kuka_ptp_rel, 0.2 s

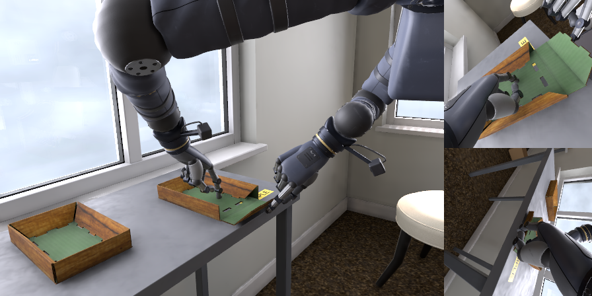R joints 36 24 -96 124 -10 -83 14, 333 3 811, 55 -32 -77, 33 93 -16, 0, tips 33 78 95, 29 110 122, 5 40 64, -10 37 59, -22 38 55. L joints 75 34 -107 83 105 -45 -54, 505 117 801, 0 17 -99, 3 99 17, 0, tips 32 -78 95, 31 -111 120, 5 -40 64, -10 -37 59, -22 -38 54. Torso joints 724. Camera 18 675 1115, 57 -78 -25, -81 -58 -4

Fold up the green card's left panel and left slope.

R: PTP_REL {A1 1.78, A2 1.07, A3 1.74, A4 -0.70, A5 3.50, A6 2.34, A7 -1.35}
L: PTP_REL {A1 0.02, A2 0.01, A3 -0.03, A4 0.08, A5 -0.05, A6 0.02, A7 0.09}
